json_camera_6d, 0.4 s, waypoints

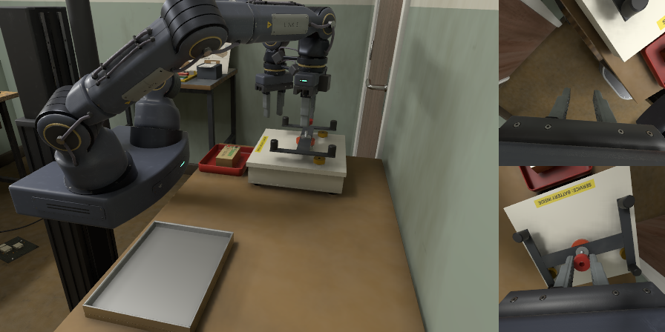R 144 -115 865, -1 91 42, 43 -38 82, 25. L 75 -169 1095, -1 91 42, -85 21 -48, 38. Base. Camera 1254, 1 -90 -43
{"right": {"position": [0.144, -0.115, 0.865], "rotation": [-0.902, -0.193, 0.385, 0.431, -0.378, 0.820], "gripper": 0.025}, "left": {"position": [0.075, -0.169, 1.095], "rotation": [0.522, 0.365, -0.771, -0.853, 0.214, -0.476], "gripper": 0.038}, "base": [0.000, 0.000, 0.000]}

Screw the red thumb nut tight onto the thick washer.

{"right": {"position": [0.145, -0.106, 0.870], "rotation": [-0.917, -0.178, 0.357, 0.399, -0.389, 0.830], "gripper": 0.000}, "left": {"position": [0.075, -0.169, 1.095], "rotation": [0.522, 0.366, -0.771, -0.853, 0.214, -0.476], "gripper": 0.038}, "base": [0.000, 0.000, 0.000]}
